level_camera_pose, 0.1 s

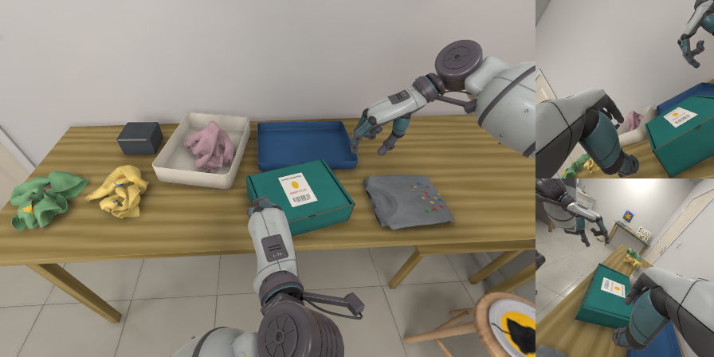R 269 435 535, -13 99 0, -99 -13 -5, 35, tips 21 19 153, 21 96 154, 9 55 93. L -10 462 303, -20 76 61, 23 65 -73, 50, tips 21 -10 153, 21 -106 155, 9 -54 93. Base. Head -5 46. Camera 1435, 0 72 70, 100 0 0
R567609384487599500401487495035t500500500i500500500m500500500 L497616326480576561523565427050t500500500i500500500m500500500 B500500500 E500500

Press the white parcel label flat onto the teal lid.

R567608383487599500401487495036m500499500 L498615325480576561523565427050t500499500m499500500 E501500
